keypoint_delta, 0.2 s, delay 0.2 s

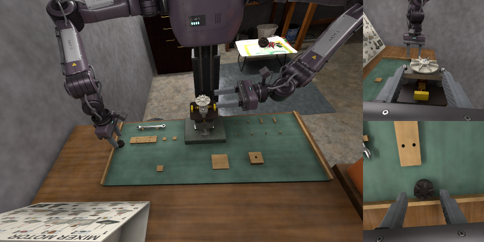R -352 570 445, 0 100 0, -3 0 -100, 48. L 80 422 478, -100 9 3, 3 0 100, 57. Base. Camera 623, -9 74 67, 99 13 0

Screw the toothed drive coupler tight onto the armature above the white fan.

R501522500500501499500501499 L499500500 B500500500
